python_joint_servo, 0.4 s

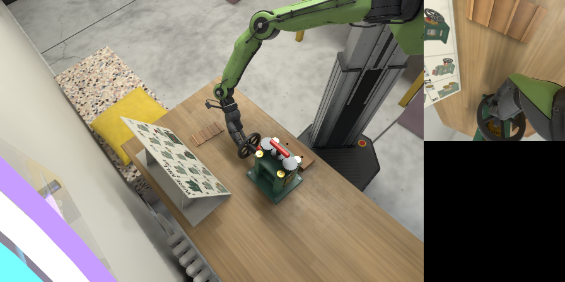R joints -48 65 57 51 -127, 266 -586 87, 94 34 -2, -3 2 -100, 0, tips 15 41 124, 21 51 126, 4 50 125, -12 51 122. Torso joints 835. Base. Camera 811 -581 1071, -50 -10 -86, -1 99 -11
arm.servo_j([-0.833, 1.141, 1.002, 0.888, -2.216])
arm.gripper.move(0.000)
arm.move_thumb(0.015, 0.041, 0.124)
arm.move_index(0.021, 0.051, 0.126)
arm.move_middle(0.004, 0.050, 0.125)
arm.move_ring(-0.012, 0.051, 0.122)
torso.move(0.835)
base.move(0.000, 0.000, 0.000)

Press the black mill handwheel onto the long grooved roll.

arm.servo_j([-0.840, 1.152, 1.032, 0.863, -2.197])
arm.move_thumb(0.015, 0.044, 0.123)
arm.move_index(0.021, 0.048, 0.125)
arm.move_middle(0.004, 0.049, 0.124)
